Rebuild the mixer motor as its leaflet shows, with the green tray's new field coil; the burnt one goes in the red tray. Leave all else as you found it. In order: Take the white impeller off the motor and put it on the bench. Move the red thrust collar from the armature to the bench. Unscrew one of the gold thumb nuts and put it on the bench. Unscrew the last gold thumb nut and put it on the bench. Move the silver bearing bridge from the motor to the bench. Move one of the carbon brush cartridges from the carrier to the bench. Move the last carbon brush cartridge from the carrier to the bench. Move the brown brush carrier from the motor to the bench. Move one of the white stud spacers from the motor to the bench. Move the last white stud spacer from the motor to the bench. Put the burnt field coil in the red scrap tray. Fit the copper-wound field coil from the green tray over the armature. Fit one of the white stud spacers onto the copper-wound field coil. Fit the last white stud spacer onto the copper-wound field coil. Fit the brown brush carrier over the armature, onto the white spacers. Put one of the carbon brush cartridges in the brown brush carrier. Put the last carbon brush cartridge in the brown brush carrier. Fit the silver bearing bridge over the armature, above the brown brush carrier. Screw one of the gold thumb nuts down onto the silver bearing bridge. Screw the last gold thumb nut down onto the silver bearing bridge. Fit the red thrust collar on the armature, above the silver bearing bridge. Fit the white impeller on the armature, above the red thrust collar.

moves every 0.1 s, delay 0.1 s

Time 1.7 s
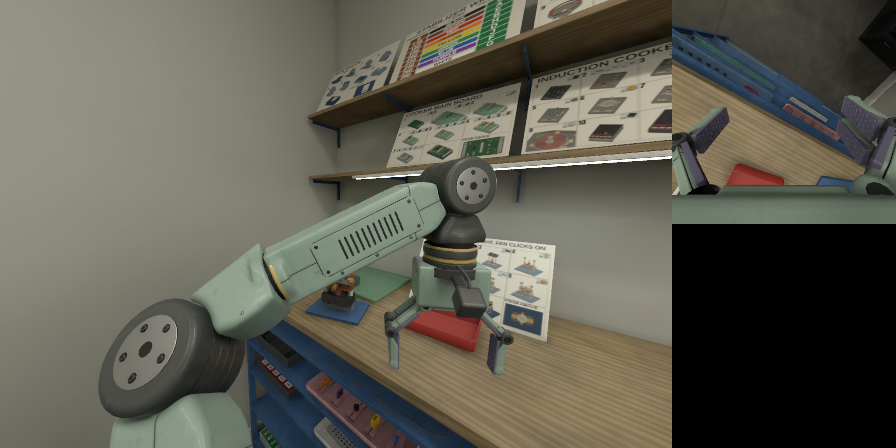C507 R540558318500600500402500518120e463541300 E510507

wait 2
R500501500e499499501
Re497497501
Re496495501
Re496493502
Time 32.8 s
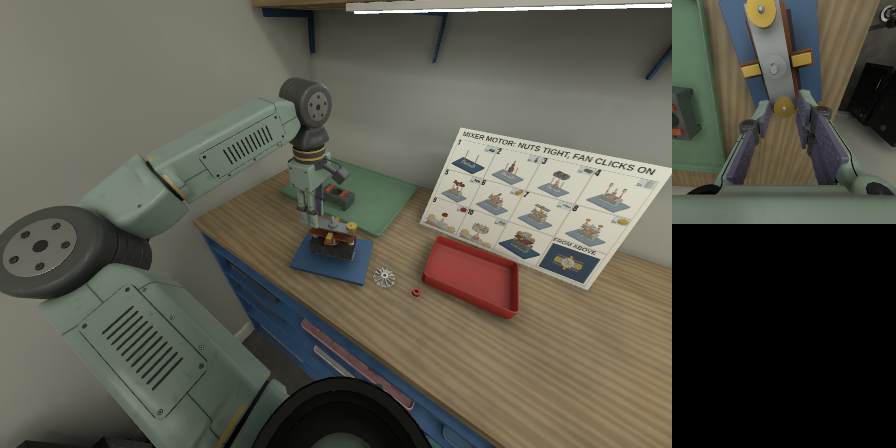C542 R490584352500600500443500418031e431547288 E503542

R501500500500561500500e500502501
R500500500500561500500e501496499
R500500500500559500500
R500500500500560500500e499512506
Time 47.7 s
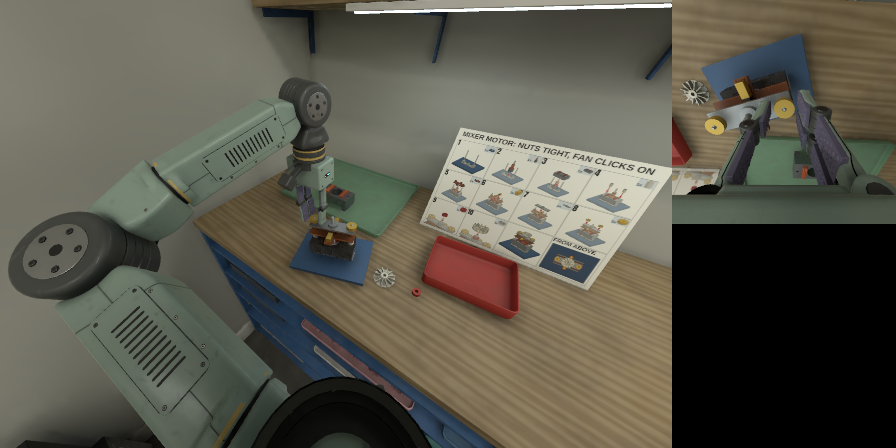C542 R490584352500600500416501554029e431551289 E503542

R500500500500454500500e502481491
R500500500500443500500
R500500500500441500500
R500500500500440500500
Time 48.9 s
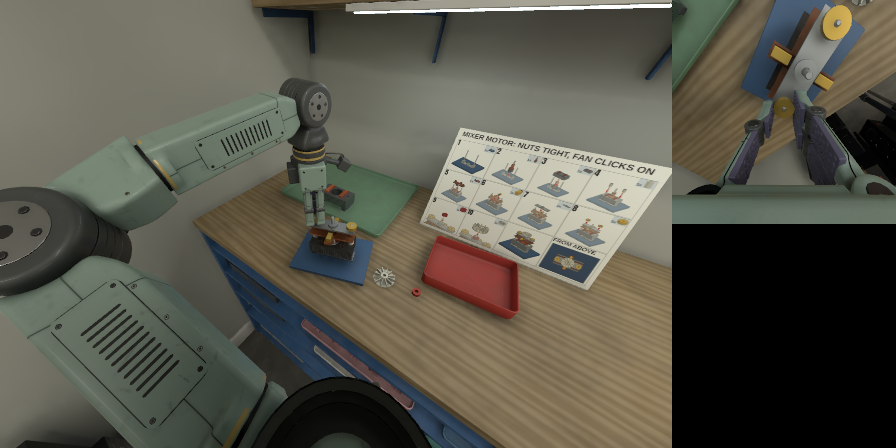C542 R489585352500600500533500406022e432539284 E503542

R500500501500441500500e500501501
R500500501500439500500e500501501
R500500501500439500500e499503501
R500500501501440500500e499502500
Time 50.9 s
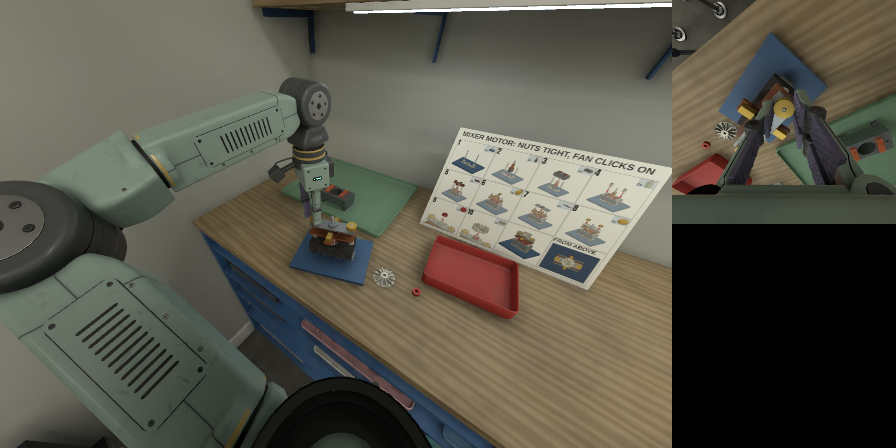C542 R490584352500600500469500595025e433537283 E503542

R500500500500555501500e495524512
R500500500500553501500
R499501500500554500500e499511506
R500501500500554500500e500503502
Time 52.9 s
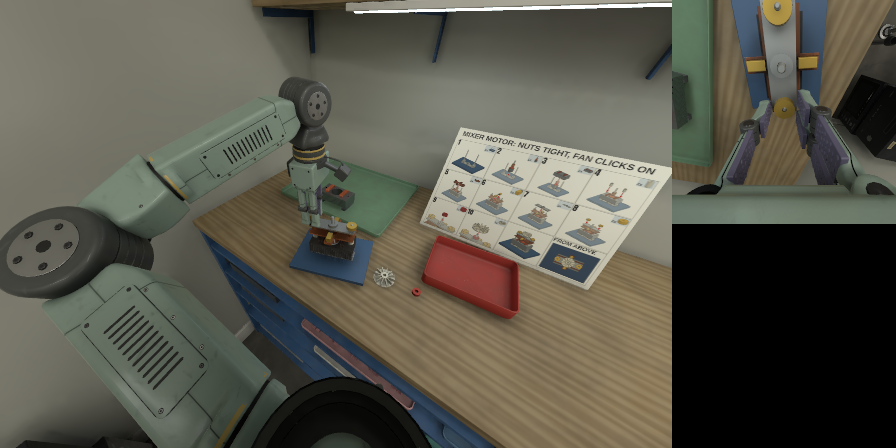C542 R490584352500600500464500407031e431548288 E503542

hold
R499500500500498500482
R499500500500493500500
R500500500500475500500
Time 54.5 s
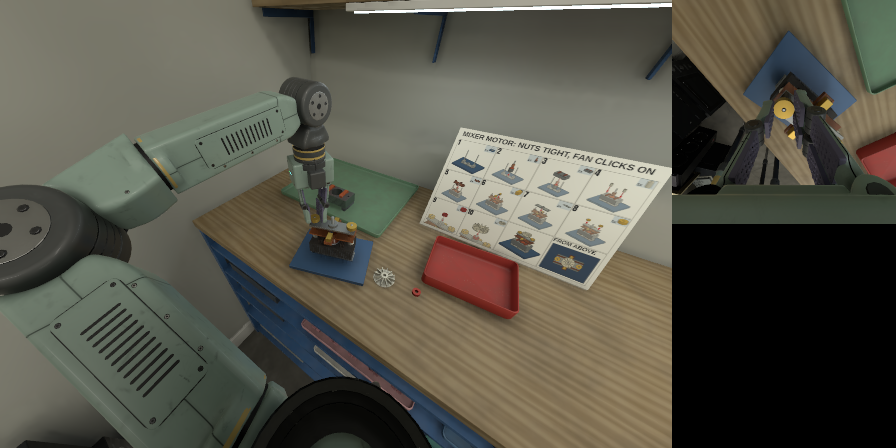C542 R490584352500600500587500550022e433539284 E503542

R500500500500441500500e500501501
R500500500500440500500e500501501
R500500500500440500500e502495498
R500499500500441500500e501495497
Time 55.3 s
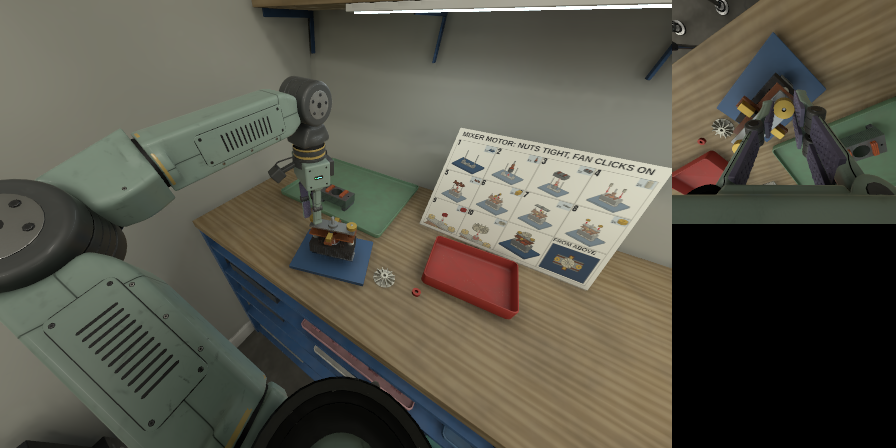C542 R490584352500600500454500589022e433536283 E503542

hold
R500492500
R499486501500504500500
R494486505500521500500
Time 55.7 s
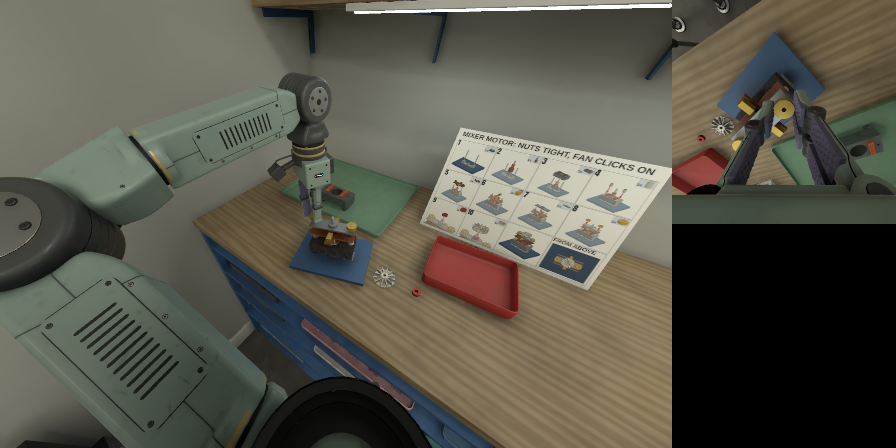C542 R490581352500600500454500589022e434536282 E503542

R488491510500539500500e497517511
R481500516500549500500
R477509520500552501500
R474514522500553501500
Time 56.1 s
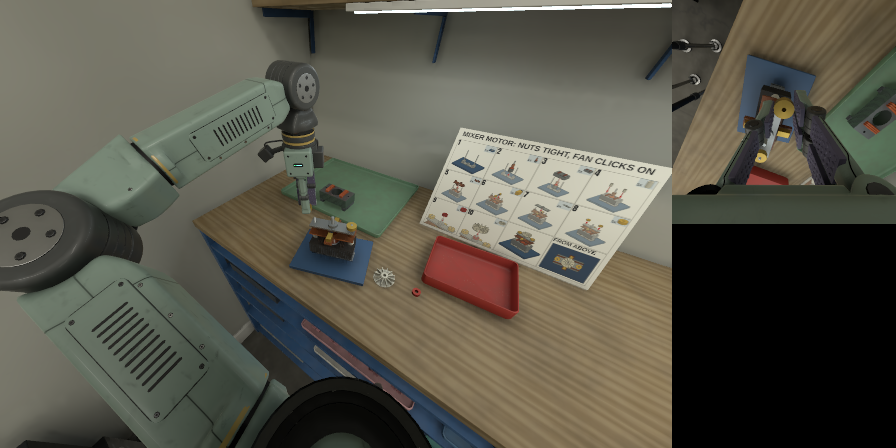C542 R483579357501600500510500599022e433541286 E503542

R473517523500553501500e499512507
R473520524501552500500e499511505
R472522524501552500500e500507504
R471525524501553501500e499510504
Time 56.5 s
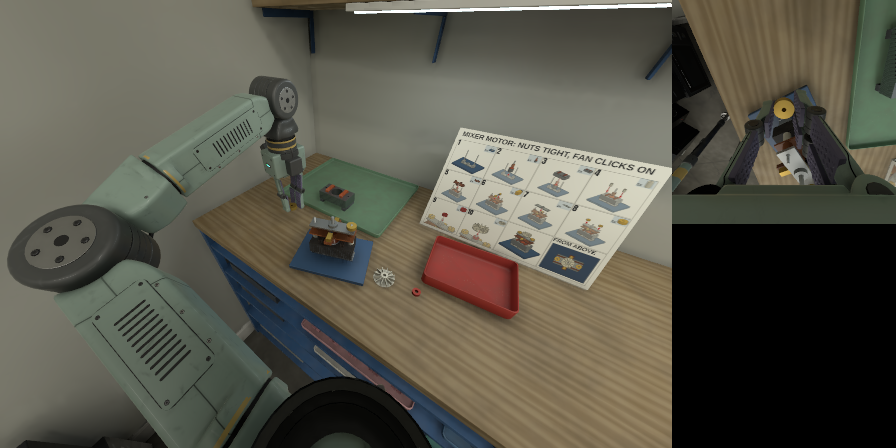C542 R472587367501600499577500563022e432549290 E503542

R471526525501553501500
R472528524501553500500
R473530523501553500500
R477530520501550501500
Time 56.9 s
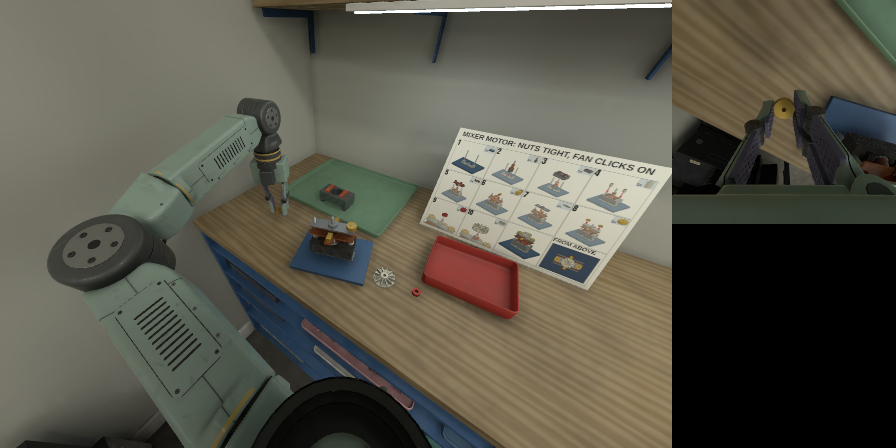C542 R460599377501600499600499490022e432556294 E503542

R480530517501547501500
R486526512501539500500
R492521507501529500500
R497515503501516501500
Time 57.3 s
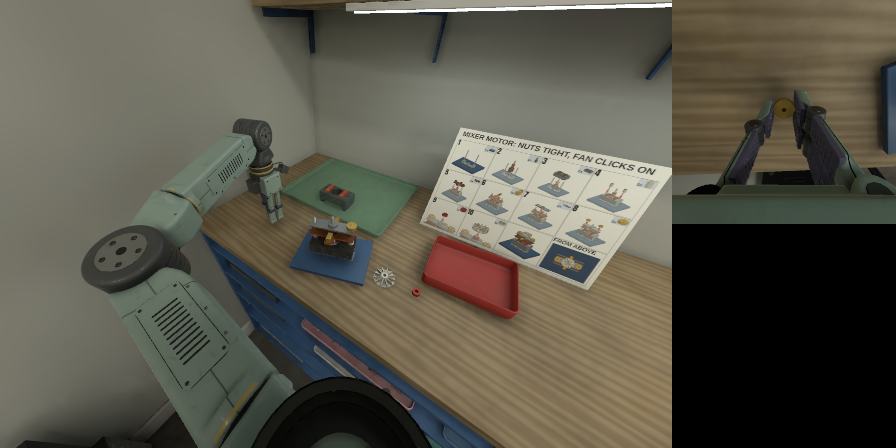C542 R452610384501600500574499433022e432564297 E503542

R500511501500506501500
R500505500
hold
hold
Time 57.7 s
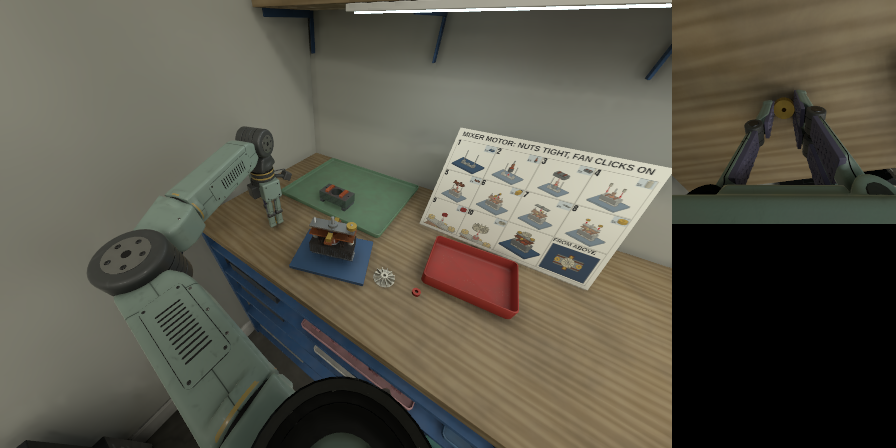C542 R452614384500600500567500426022e432566297 E503542

R500500500500500500514
hold
hold
hold
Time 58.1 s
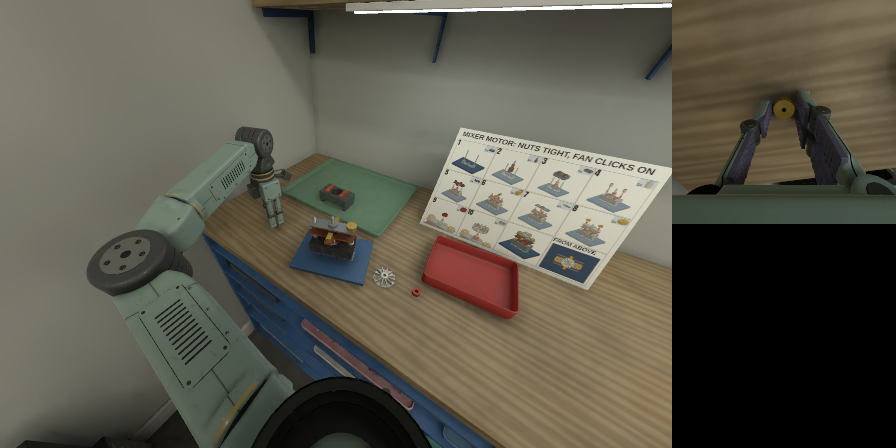C542 R452614384500600500567500426034e432566297 E503542

hold
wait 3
R500497500
R500491500
R503480499500507500500
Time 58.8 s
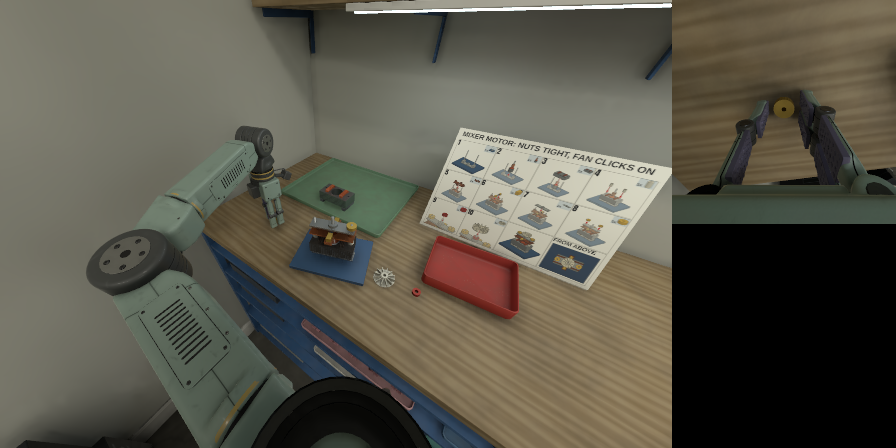C542 R452613384500600500567500426036e432566297 E503542

R507467496500520500500
R514460491500533500500e503472495
R522459485500542500500e502471493
R529463481500547500500
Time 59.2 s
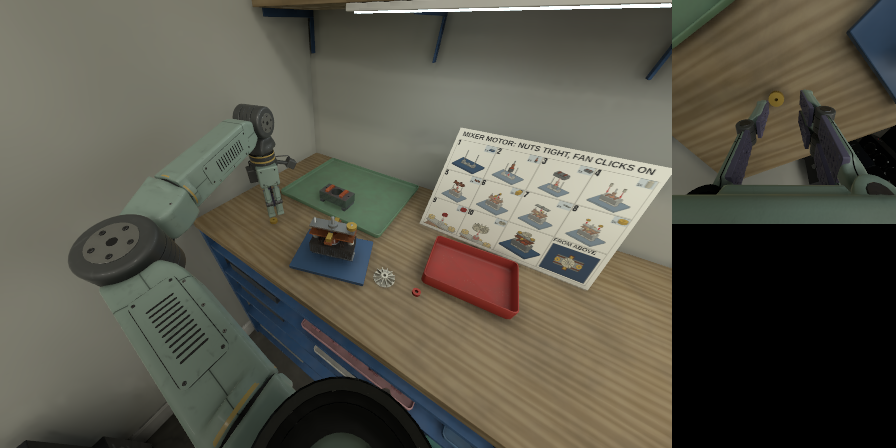C542 R456599381499600501537501407036e433558296 E503542

R534468479499549500500e502479492
R537473476499550500500e503478492
R539476474499552500500
R541479473499554499500
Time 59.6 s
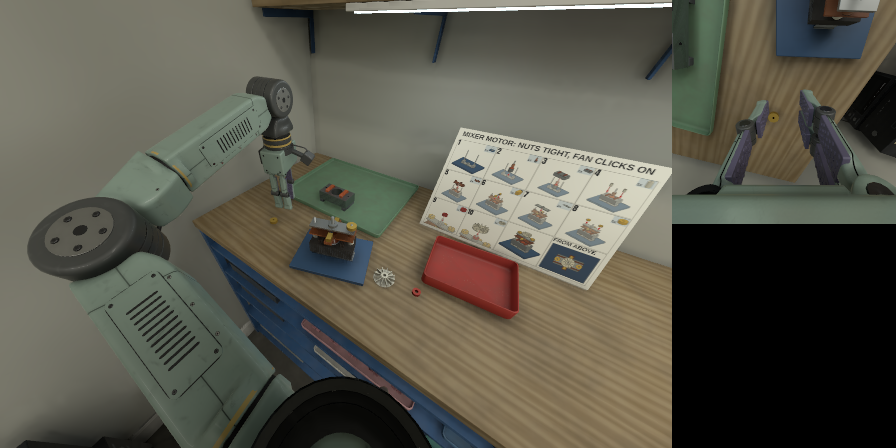C542 R471586372499600501464501407036e434548293 E503542

R542483473499553499500
R543486473499553500500e505489501
R543487473499554500500e507488503
R540490474499553500500e507498508
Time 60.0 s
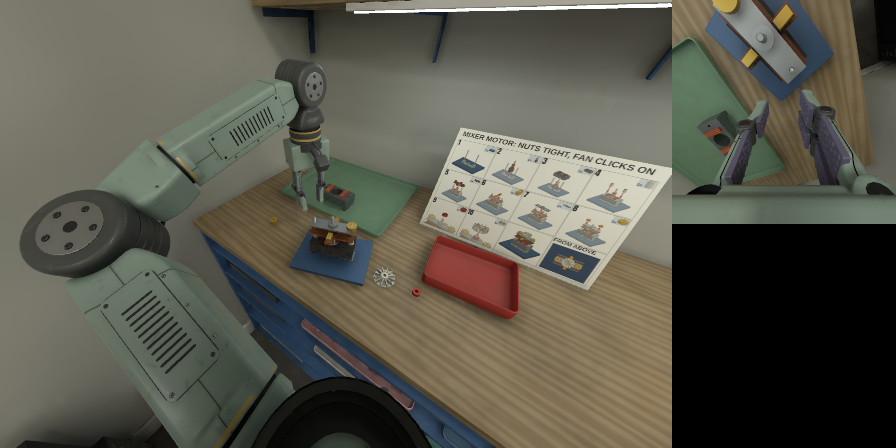C542 R489578360499600501408500460036e435546293 E503542

R539494475499552499500e507497507
R536497477499550499500e508496507
R532498479499548500500e508503512
R524502484499541500500e506511514
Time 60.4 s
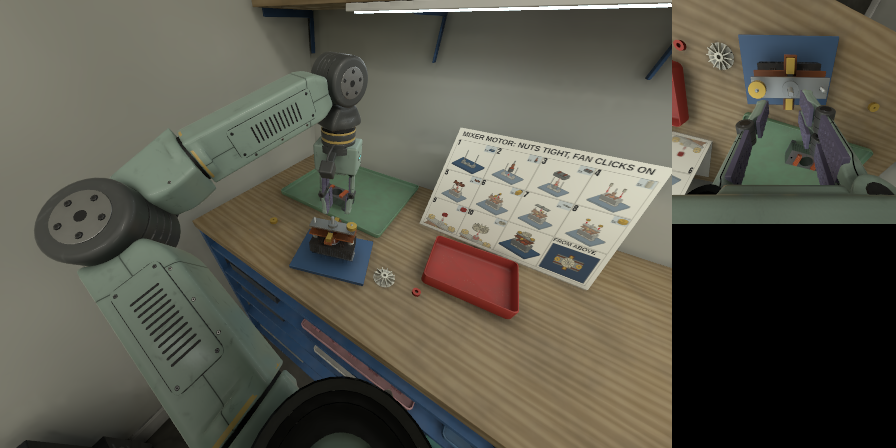C542 R505575350500600501406500535036e438543295 E503542

R518506489499534499500
R510506494499525500500
R505505497500516500500
R502504499500508500500
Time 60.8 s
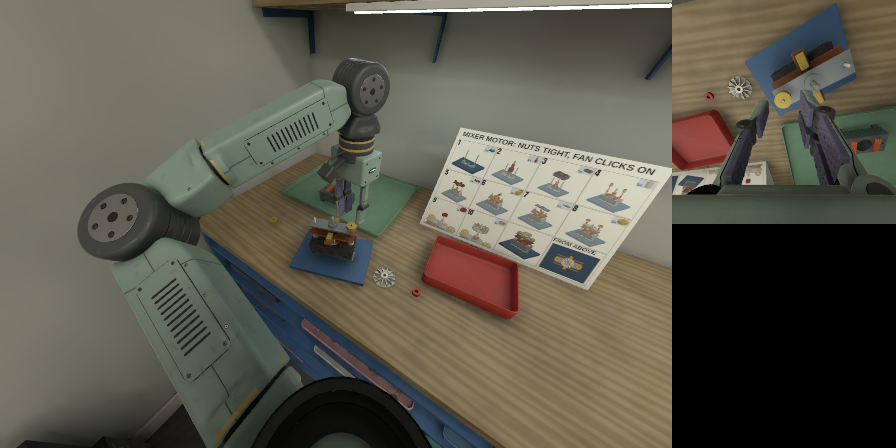C542 R512577345500600500432500574036e440548301 E503542

hold
hold
hold
R500508500
R500516501
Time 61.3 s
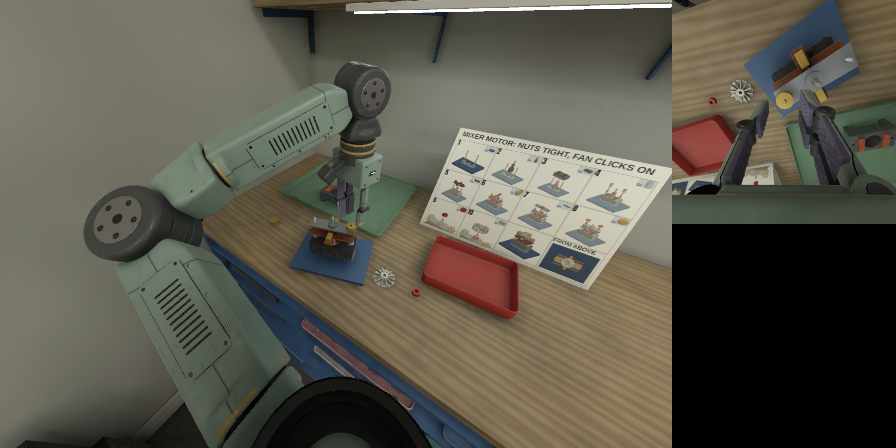C542 R512578345500600500436500577036e440549301 E503542

R499516501
R499510500
R500504500
hold
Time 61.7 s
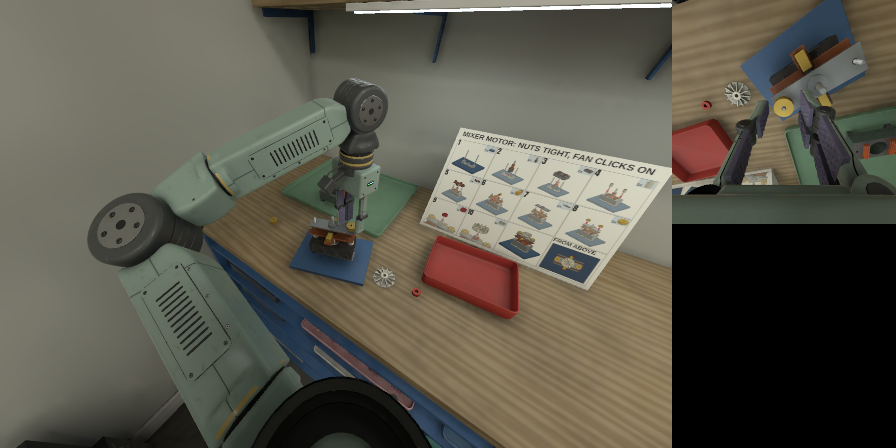C542 R512584345500600500436500576037e439553301 E503542

hold
hold
R500500500500499500476
R500500500500493500500
R500500500500474500500
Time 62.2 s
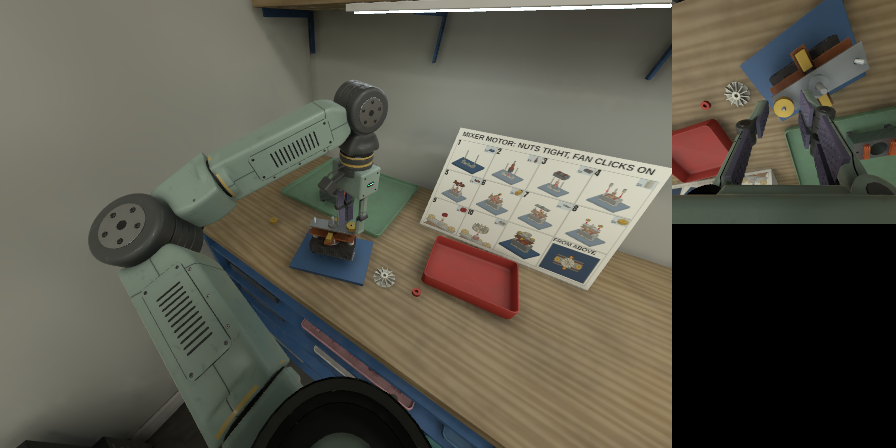C542 R512584345500600500435500576036e439553301 E503542

R500500500500455499500e498481489
R500500500500444499500
R500500500500441500500
R500499500500440500500
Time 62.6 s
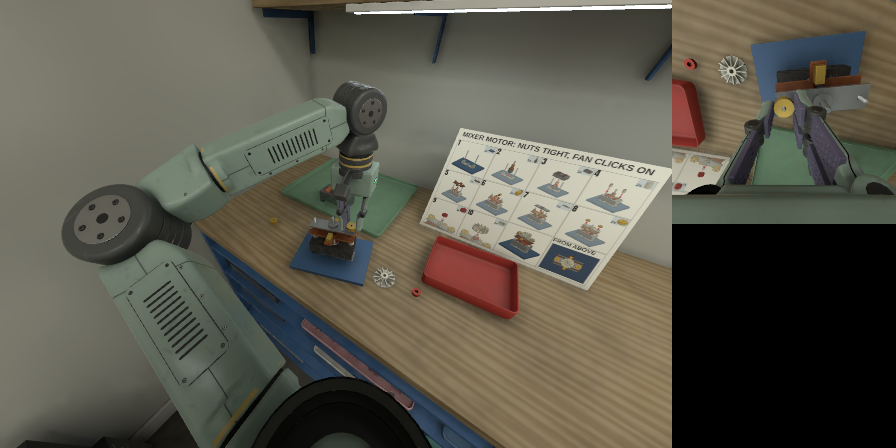C542 R512585346501600500404500528023e439546298 E503542

R500499500500440500500e502484491
R500499500500440500500e502490495
R500499500500440500500e501496498
R500499500500439500500e500502501
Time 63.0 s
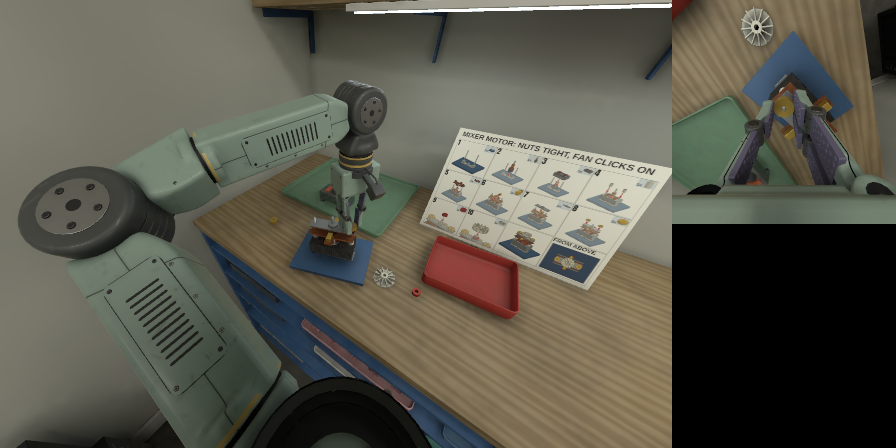C542 R512584345500600500418500443022e439539294 E503542

R500499500500439500500e500503502
R500499500500441500500e500500501
R500499501500441500500e500499500
R500499501500440500500e501497499
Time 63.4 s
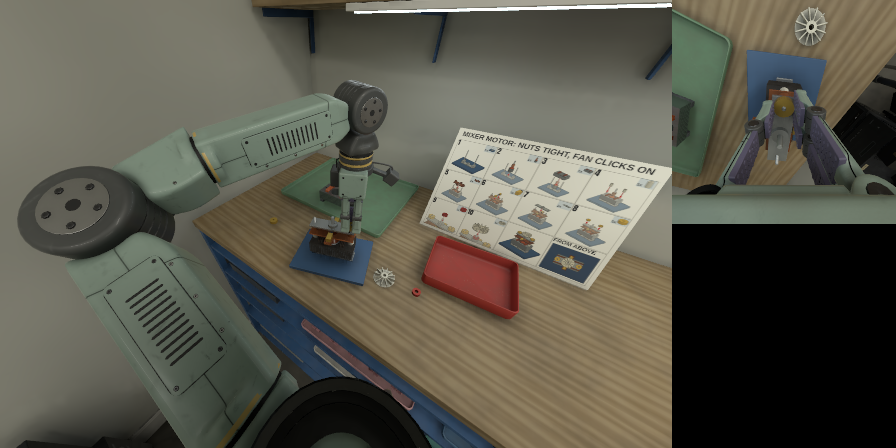C542 R512584345500600500494500400022e439539294 E503542

R500499501500439500500e501499500
R500499501500440500500e499504502
R500499501500439500500e500499500
R500499501500439500500e500499499
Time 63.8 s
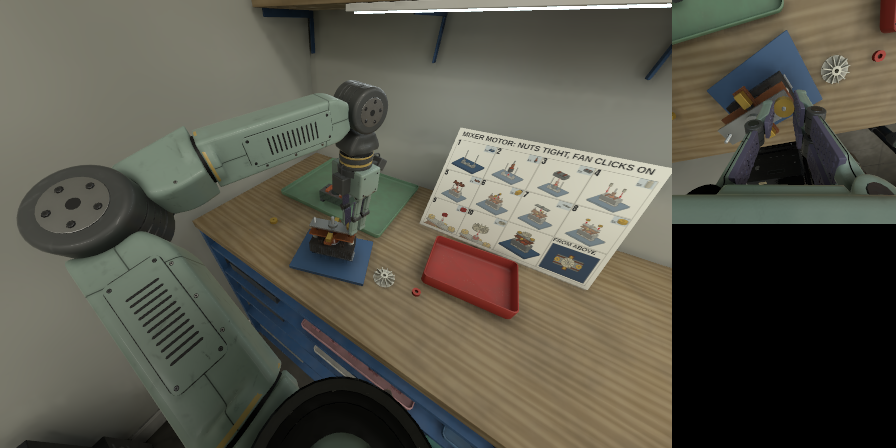C542 R512584345500600500573500432022e439539294 E503542

R500499501501440500500e500502501
R500499501501441500500e500498499
R499500501500440500500e500498499
R499500500500440500500e500501500
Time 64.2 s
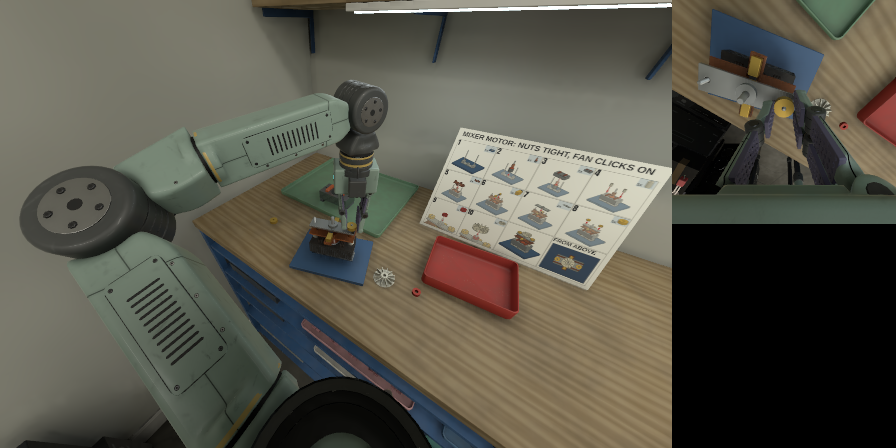C542 R512584345500600500599500516022e440539294 E503542

R499499500500439500500e500499499
R500499500500439500500e500500500
R500500500500439500500e501494497
R499500500500440500500e501495497
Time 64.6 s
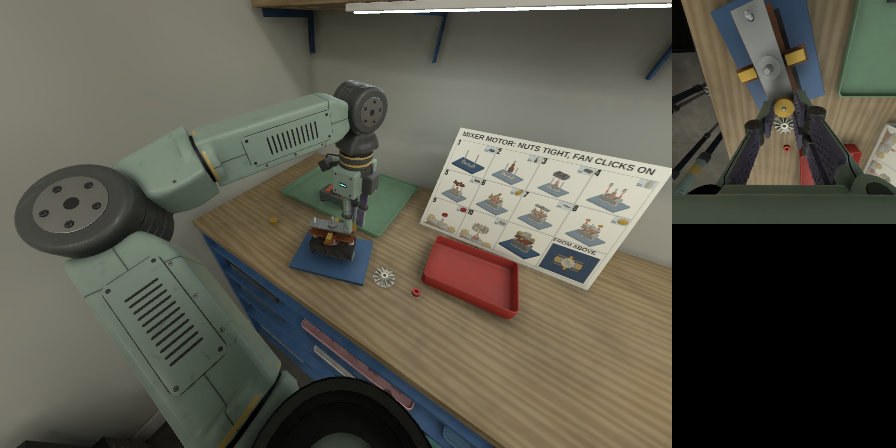C542 R512584345500600500549500587022e439539294 E503542

R499500500500443500500e501493496
R499500500500465500500
R500500500500488500500
hold
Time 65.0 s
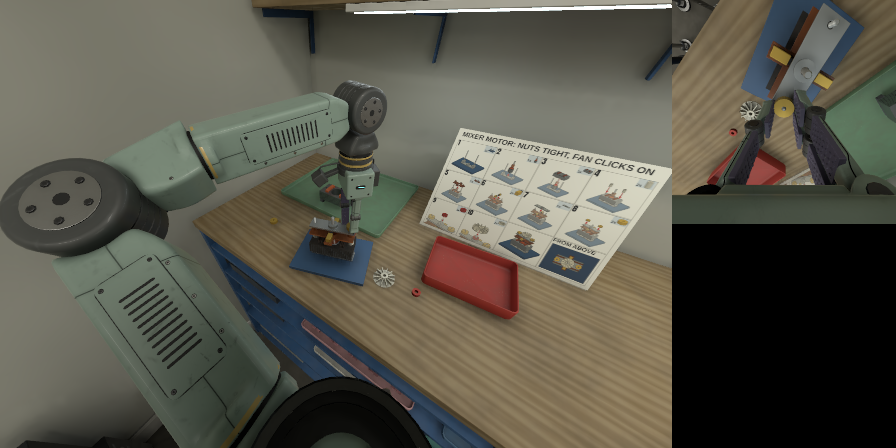C542 R512584345501600500477500597022e440536292 E503542

hold
R499500500500525501515
R499500500500550501508e497523513
R500500500500559500500
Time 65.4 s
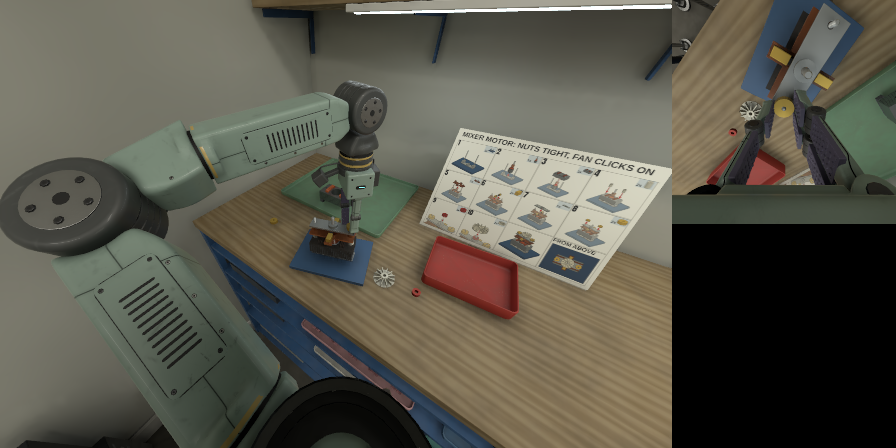C542 R512584345500600500489500599023e440537293 E503542

R500500500500560500500
R500500500500559500500e500514508
R500500500500559500500e500509505
R500500500500559500500e501500501
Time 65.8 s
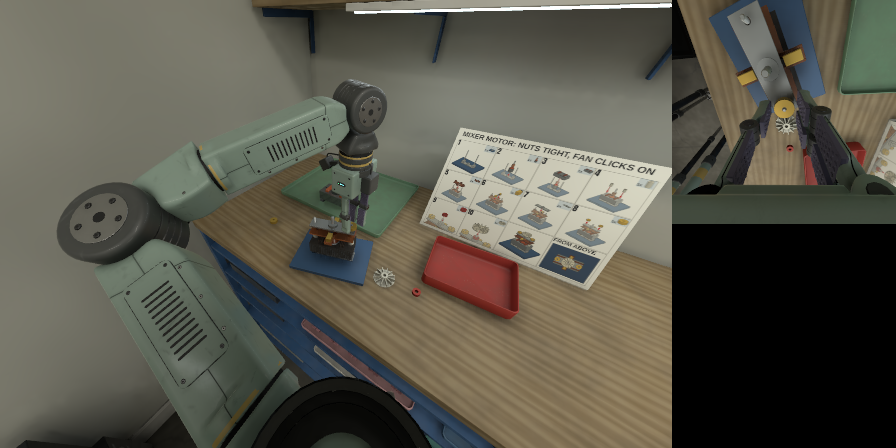C542 R512584345500600500571500571030e439547298 E503542

R500500500500561501500e501500501
R500500500500560501500e500501501
R501500500500561500500e499499499
R500500500500560500500e500500500
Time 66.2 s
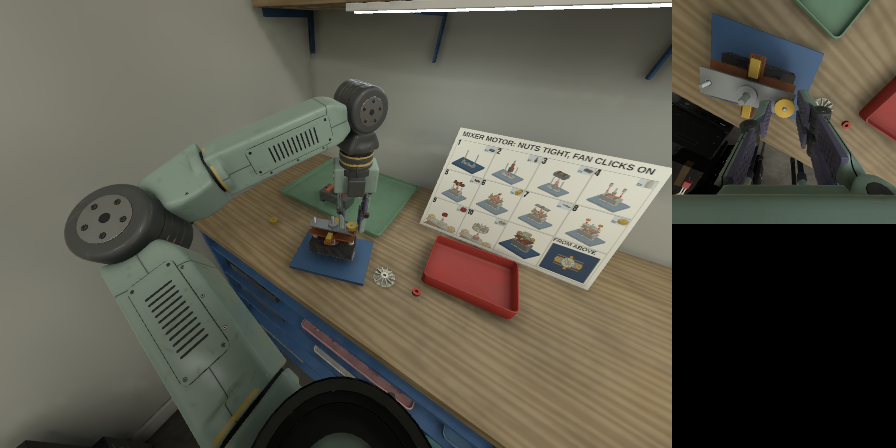C542 R512584345500600500599500490030e439548299 E503542

R500500500500561500500e500499499
R500500500500561500500e500502501
R500500500500559500500e500500500
R500500500500560500500e500500500
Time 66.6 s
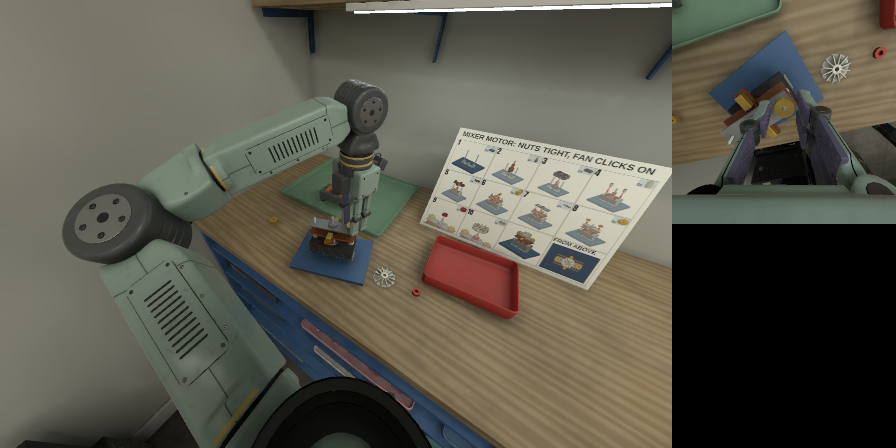C542 R512584345500600500554500416030e439548299 E503542

R500500500500559500500e500501500
R500500500500560500500e500498499
R500501500500560500500e500498499
R500500500500561500500e500498499
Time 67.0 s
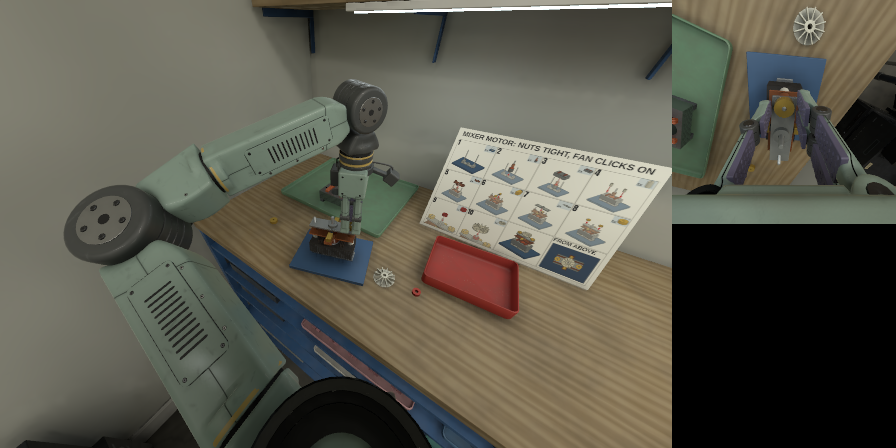C542 R512584345500600500469500405030e439547298 E503542

R501500500500560500500e501497499
R500500500500559500500e501501501
R500500500500560500500e500500500
R500500500500560500500e500503502
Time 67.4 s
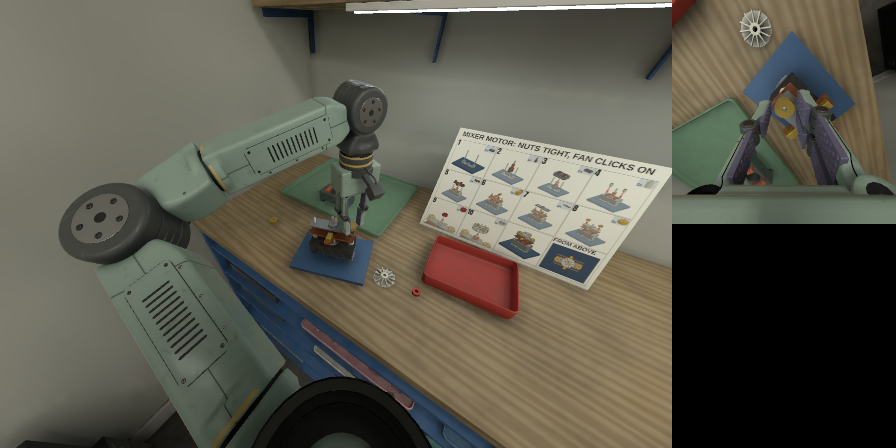C542 R512584345500600500406500466030e438547298 E503542

R500500500500561501500e500499500
R500500500500560500500
R500500500500556500500e500516508
R500501500500536500500
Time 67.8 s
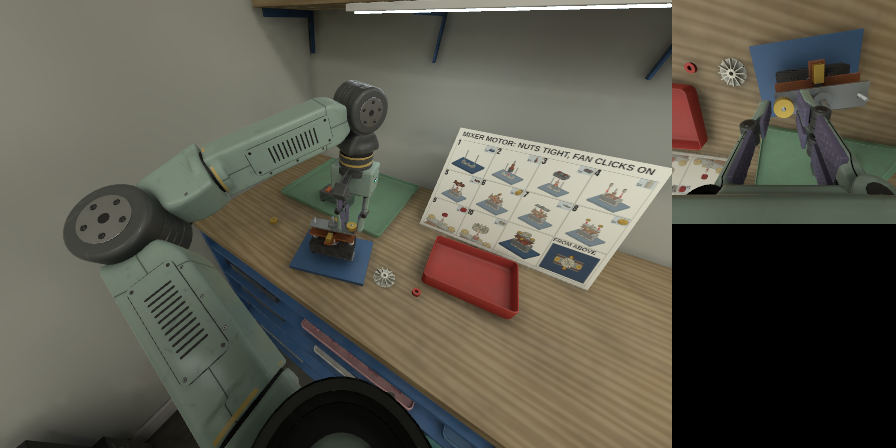C542 R512584345500600500414500551030e439549299 E503542

R500500500500512500500
R500500499500502500500
hold
R500500500500499500482
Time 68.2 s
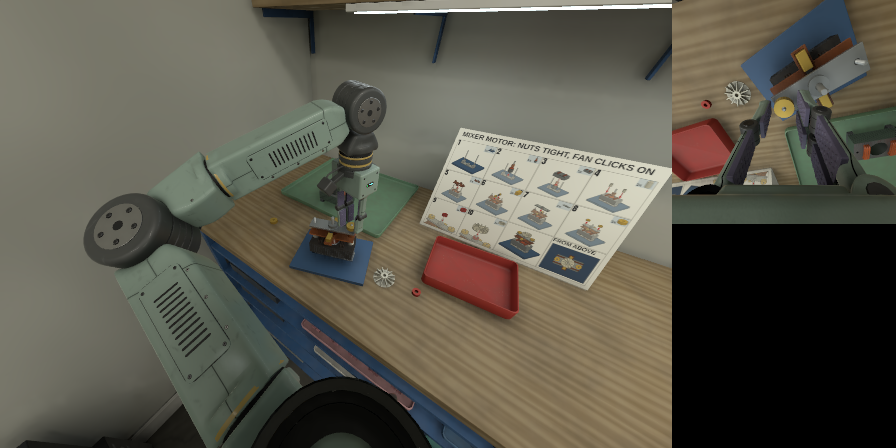C542 R512584345501600500435501576030e439552301 E503542

R500500500500498500500
R500500500500494500500
R500500500500475500500
R500500500500454500500
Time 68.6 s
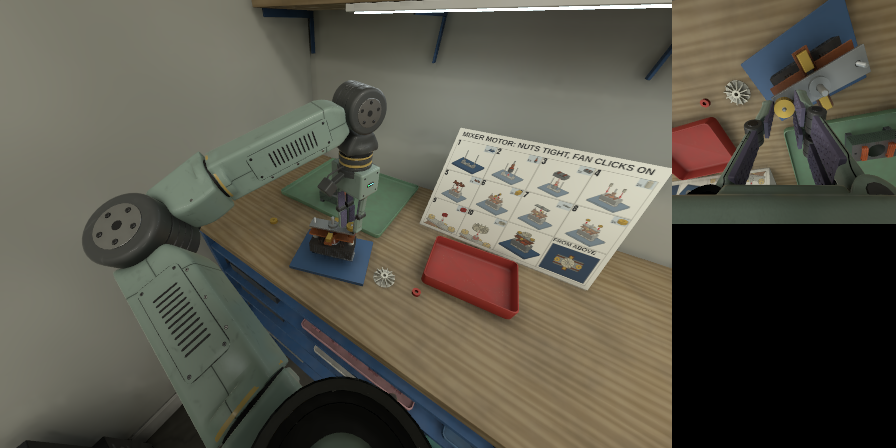C542 R512584345501600500432500573023e439552301 E503542

R500500500500444500500e501475487
R500500500500441500500
R500500500500440500500
R500500500500439500500e503486494
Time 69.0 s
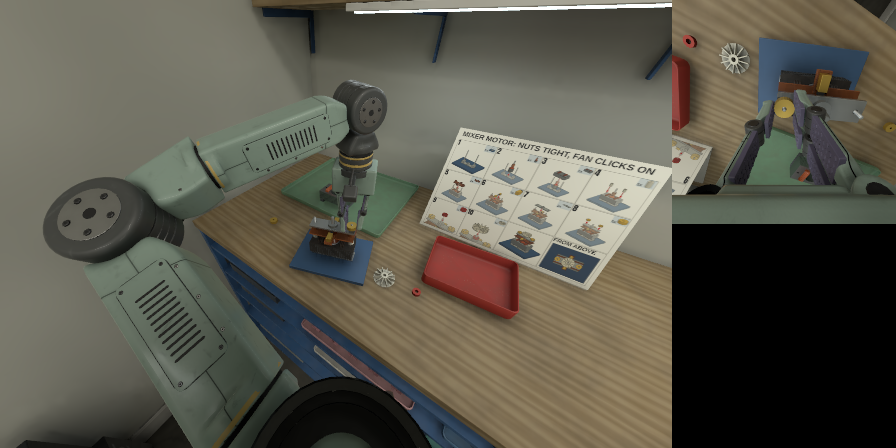C542 R512584345501600500400501507022e439542296 E503542

R500500500500440500500e501496499
R500500500500440500500e502497500
R500500500500441500500e501501501
R500500500500440500500e500504503
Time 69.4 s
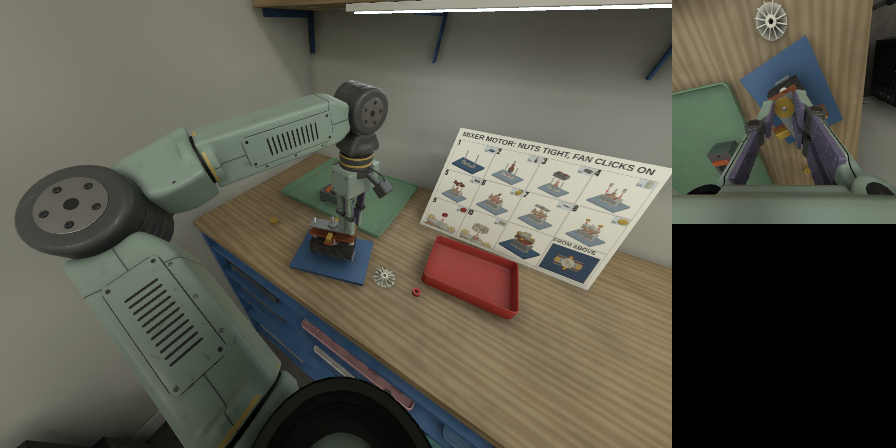C542 R512584345500600501433500425022e439538294 E503542

R500500500500440500500e500499500
R500500500500439500500e500499500
R500500500500439499500e500501500
R500500500500440499500e500499499
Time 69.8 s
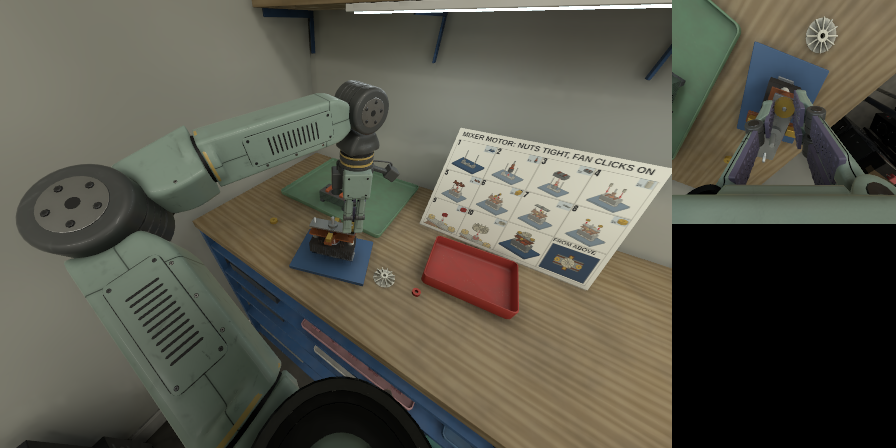C542 R512584345499600500516500401022e440539294 E503542

R500500500500441500500e500500500
R500500500500439500500e500500500
R500500500500439500500e500500500
R500500500500439500500e499503502
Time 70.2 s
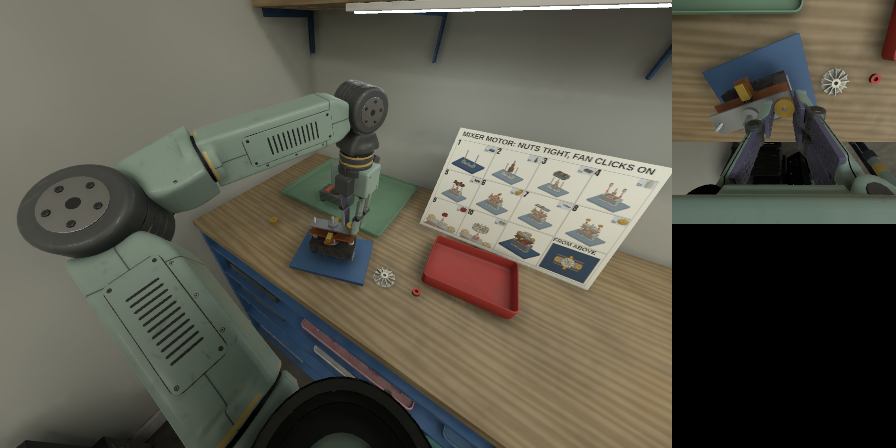C542 R512584345500600500587500450022e440539294 E503542

R500500500500440500500e500499499
R500500500500440500500e500498498
R500500500500439500500e499503501
R500500500500440500500e500498499
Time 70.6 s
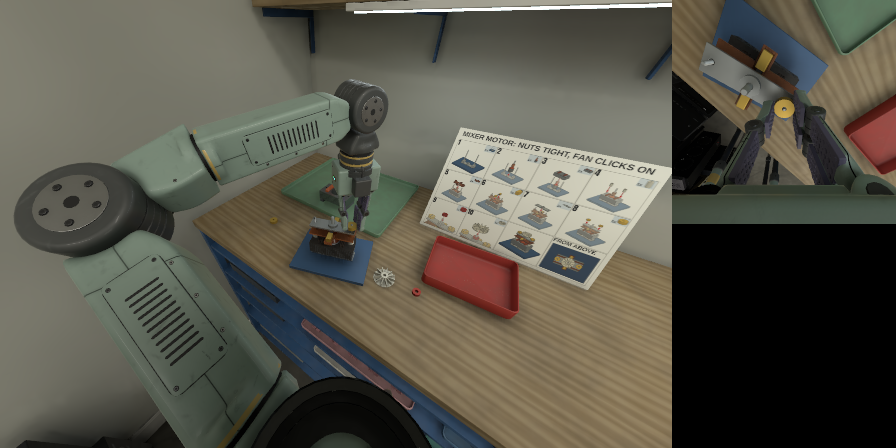C542 R512584345500600500592500538022e440538294 E503542

R500500500500439500500e500498499
R500500500500439500500e500497498
R500500500500439500500e500497498
R500500500500445500500
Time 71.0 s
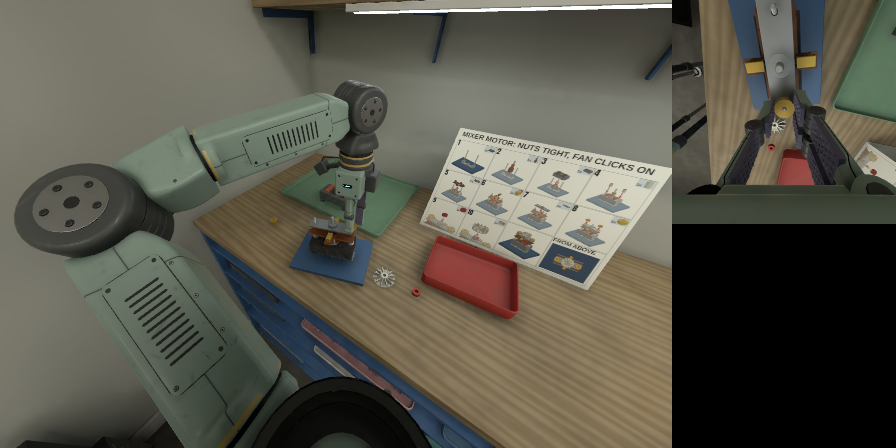C542 R512584345500600499527501596022e440538293 E503542

R500500500500465500500e502490494
hold
hold
hold
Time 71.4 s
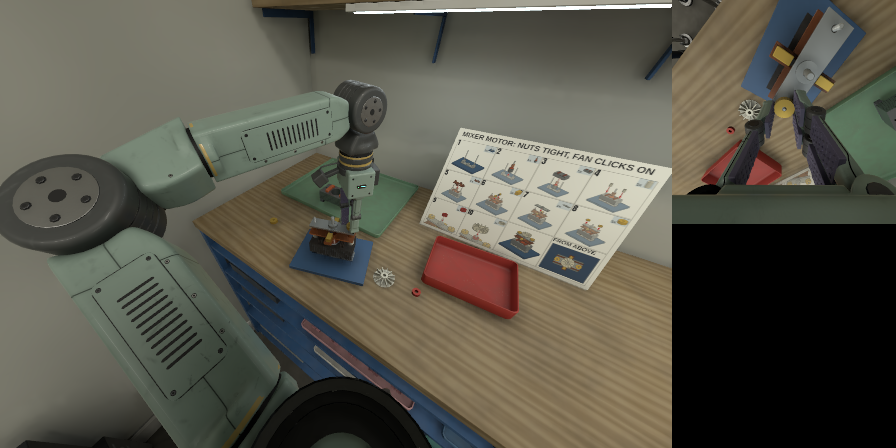C542 R512584345500600499475501597022e440535292 E503542

R500500500500525500515
R500500500500550500509
R500500500500559500500
R500500500501559500500e498528515
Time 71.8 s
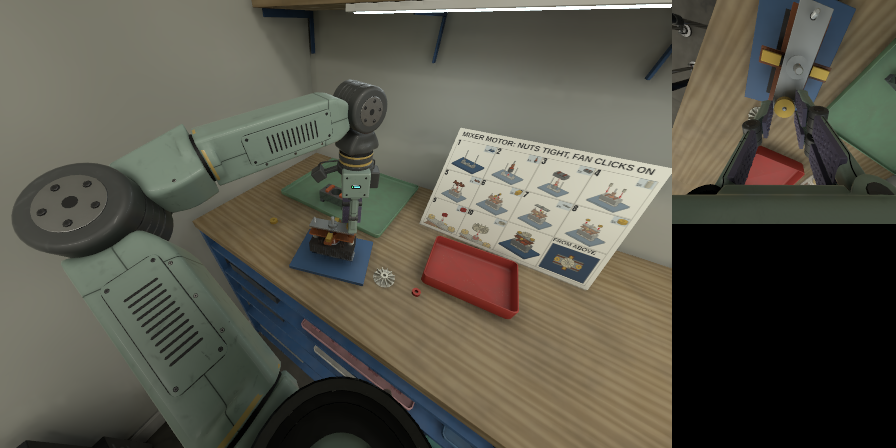C542 R512584345500600499511501599030e439539294 E503542

R500500500500559500500e499520511
R500501500500559501500e500509505
R500500500500560500500e500499500
R500500500500559500500e500501501
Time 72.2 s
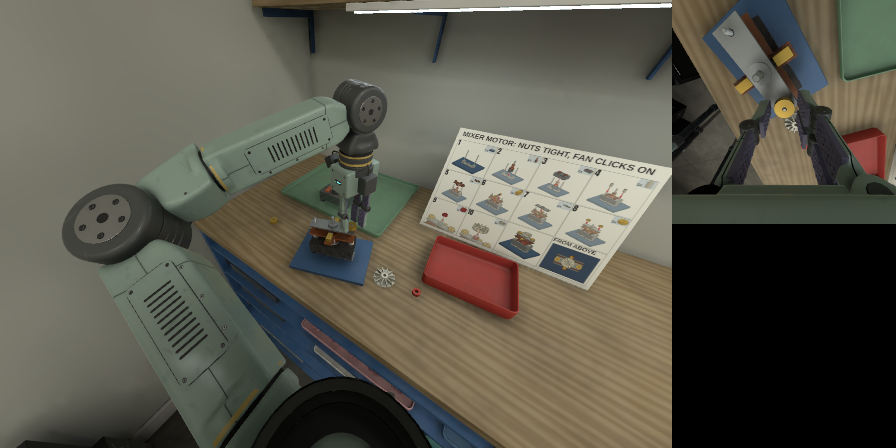C542 R512584345500600500584500554031e439547299 E503542

R500500501500559500500e500499500
R500501501500561500500e500501500
R500500500500560500500e500500500
R500500500500560500500e500499499
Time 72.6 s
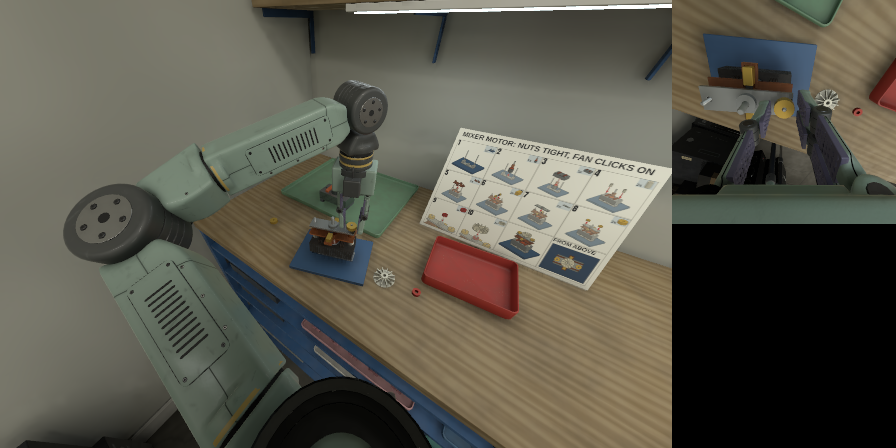C542 R512584345500600500595500468031e439547299 E503542

R500500500500559500500e500502501
R500500500500559500500e500499499
R500500500500561500500e500500500
R500500500500561500500e500500500
